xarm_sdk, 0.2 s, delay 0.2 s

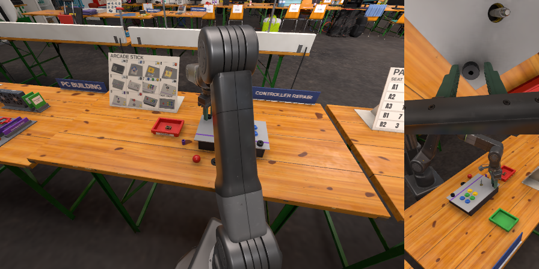R 540 315 74, 0 0 -100, -96 29 0, 38. Base. Camera -94 39 569, 67 33 -67, 45 -90 0
arm.set_servo_cartesian([539.8, 315.0, 74.4, -179.9, 0.0, -106.7])
arm.set_gripper_position(295)
base.move(0.0, 0.0, 0.0)

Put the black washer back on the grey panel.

arm.set_servo_cartesian([535.4, 315.0, 98.9, -179.9, 0.0, -105.1])
base.move(-0.1, 0.0, 0.0)
